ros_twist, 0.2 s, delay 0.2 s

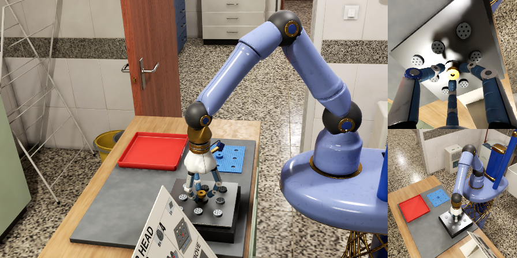R 462 198 103, 1 1 -100, -46 89 0, 33, tips 0 -25 146, 21 12 146, -21 13 146. Base. Camera 287 1148 841, 17 -86 -48, -98 -17 -5

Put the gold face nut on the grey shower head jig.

twist: {linear: {x: 0.000, y: 0.000, z: 0.000}, angular: {x: 0.00, y: 0.00, z: -2.23}}
gripper: {position: 0.034}
thumb: {thumb_x: 0.000, thumb_y: 0.000, thumb_z: 0.000}
index: {index_x: 0.000, index_y: 0.000, index_z: 0.000}
middle: {middle_x: 0.000, middle_y: 0.000, middle_z: 0.000}
cmd_vel: {linear: {x: 0.000, y: 0.000}, angular: {z: 0.00}}
